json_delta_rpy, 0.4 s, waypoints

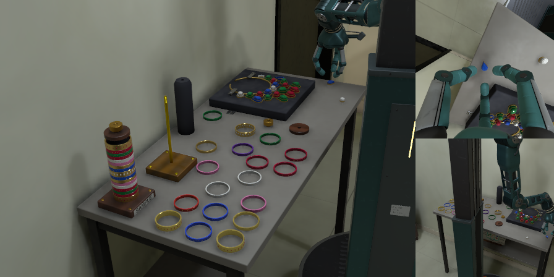R 356 221 50, 0 0 -100, -95 30 0, 35, tips 0 -26 153, 23 13 152, -22 13 153. Base. Camera -1338 158 739, 83 25 -49, 26 -96 -5

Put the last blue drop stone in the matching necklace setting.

{"arm": {"position": {"x": 0.5, "y": 0.4, "z": -4.3}, "rotation": {"roll": 0.0, "pitch": 0.0, "yaw": -0.2}, "grip": 0.22, "thumb": {"thumb_x": 0.0, "thumb_y": 3.0, "thumb_z": 0.0}, "index": {"index_x": -2.1, "index_y": -0.8, "index_z": 0.0}, "middle": {"middle_x": 2.3, "middle_y": -1.7, "middle_z": 0.0}}}
